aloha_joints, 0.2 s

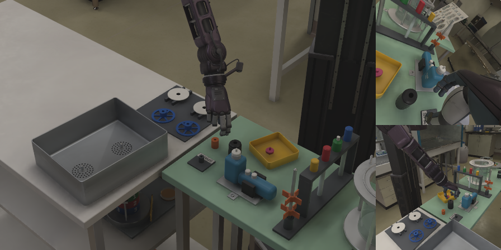R joints 61 67 -123 98 -30 -13 107, 373 -292 112, 0 0 -100, 88 47 0, 37, tips 12 15 104, 20 64 105, 6 64 105, -8 34 55, -18 33 49. Torso joints 883. Base. Camera 1679 63 1164, -75 -26 -61, -32 95 -1
[1.066, 1.173, -2.144, 1.704, -0.528, -0.232, 1.865, 0.46, 0.012, 0.015, 0.104, 0.020, 0.064, 0.105, 0.006, 0.064, 0.105, -0.008, 0.034, 0.055, -0.018, 0.033, 0.049, 0.883, 0.000, 0.000, 0.000]

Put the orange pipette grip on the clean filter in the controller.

[0.695, 1.199, -1.811, 1.603, -0.819, -0.202, 2.060, 0.46, 0.012, 0.015, 0.104, 0.020, 0.065, 0.105, 0.006, 0.065, 0.105, -0.008, 0.034, 0.055, -0.018, 0.033, 0.049, 0.883, 0.000, 0.000, 0.000]
